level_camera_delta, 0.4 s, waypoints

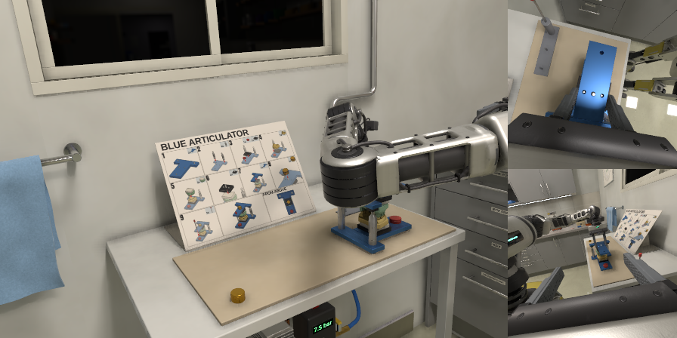R 633 205 1031, -91 15 -38, -39 -6 92, 110. L 264 340 922, 37 91 21, 47 1 -88, 52. Base. Camera 474, -2 28 96, 100 8 0

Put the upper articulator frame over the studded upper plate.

R500500500 L500500500500500500511 B500500500
